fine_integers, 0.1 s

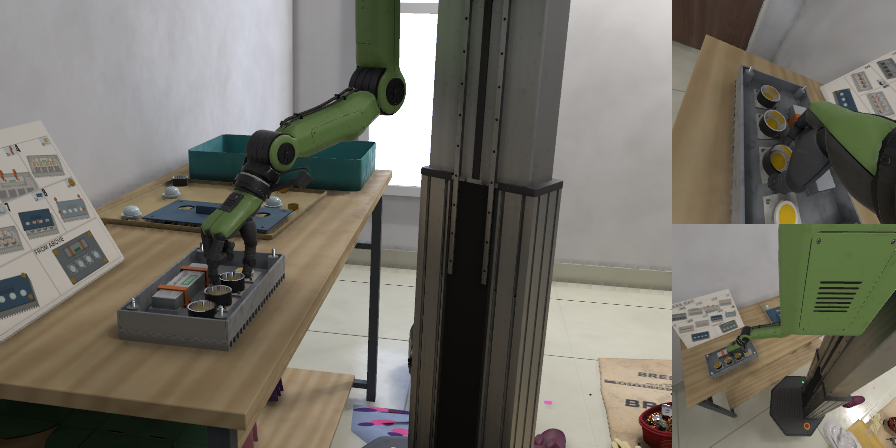R 424 -149 44, 0 0 -100, 100 1 0, 29, tips 15 16 125, 15 78 125, 7 43 69, -10 41 61. Base. Camera 1097 734 461, -69 -66 -28, -69 72 2
42378,-14873,4382,-22075,-22350,-20,2910,1475,1616,12462,1473,7779,12541,657,4273,6944,-972,4137,6090,0,0,0

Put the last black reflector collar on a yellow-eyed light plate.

42379,-14884,6373,-22079,-22352,-23,2899,1484,1595,12463,1472,7698,12541,657,4348,7295,-972,4037,6590,-2,0,1
